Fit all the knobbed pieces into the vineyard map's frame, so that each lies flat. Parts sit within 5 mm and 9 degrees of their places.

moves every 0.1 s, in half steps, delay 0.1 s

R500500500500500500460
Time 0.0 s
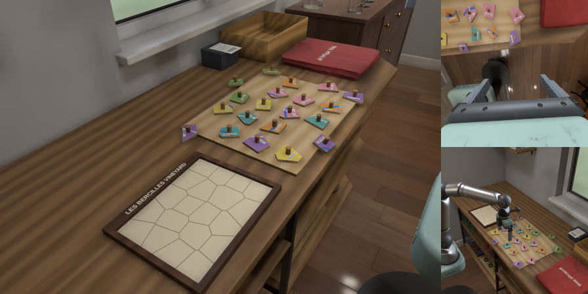C536 R622558478500600500561500579110e630496388

R495508504500496500460
R489518511501490502460
R477538523502480504460
R465562535504470505465
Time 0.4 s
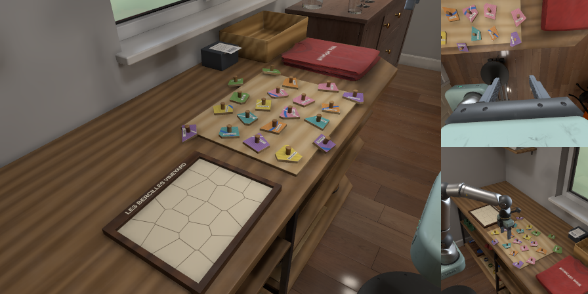C536 R620561480499600500557500582050e630496390

R454578546504464505500
R451586549502462506500
R448590552503460507500
R448590552503460507500
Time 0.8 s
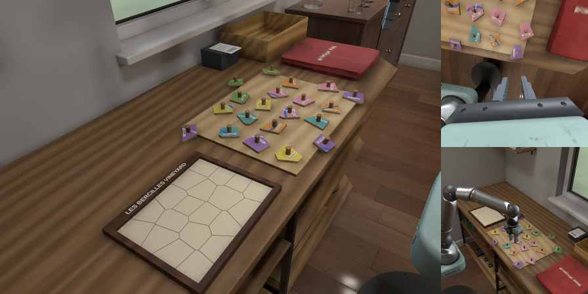C536 R610579490495600501532500595028e626499400

R448590552501460508500
R448590552501460508500
R450590552501462508500
R450590550501462508500
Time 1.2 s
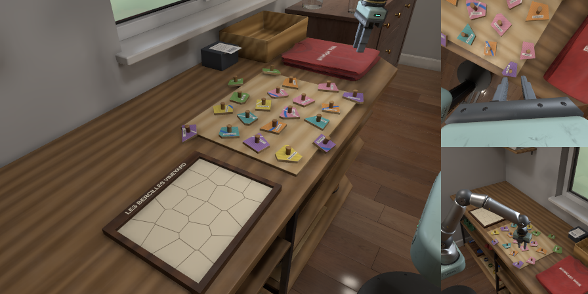C536 R598599502489599499502501600028e621506417

R450588550501460508500
R453580548499460509500
R464566537499466507500
R477550523500472504500
